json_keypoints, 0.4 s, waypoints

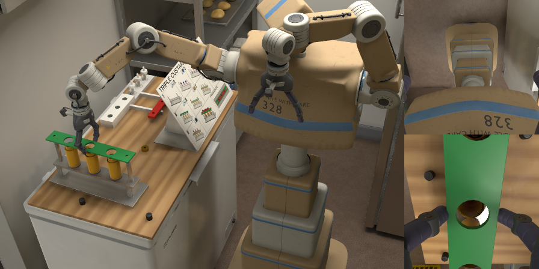R 352 -645 208, 0 -1 -100, -100 6 0, 48, tips 0 -31 146, 0 33 146. L 284 -10 434, 0 0 -100, 0 -100 0, 126, tips 0 75 146, 0 -74 147. Base. Camera 1533 293 1390, -72 -31 -63, -36 93 -5
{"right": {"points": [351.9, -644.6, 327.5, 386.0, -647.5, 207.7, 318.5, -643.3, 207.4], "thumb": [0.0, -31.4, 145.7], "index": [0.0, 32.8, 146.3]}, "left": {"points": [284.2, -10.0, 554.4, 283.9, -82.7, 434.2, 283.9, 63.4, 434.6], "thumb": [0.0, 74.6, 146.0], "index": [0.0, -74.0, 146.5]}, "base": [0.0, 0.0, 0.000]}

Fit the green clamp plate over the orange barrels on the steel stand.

{"right": {"points": [354.1, -643.8, 325.0, 380.8, -646.3, 205.1, 328.2, -643.0, 204.9], "thumb": [0.0, -8.6, 138.7], "index": [0.0, -1.0, 134.4]}, "left": {"points": [284.2, -10.0, 554.4, 283.8, -82.8, 434.3, 283.8, 63.3, 434.6]}}
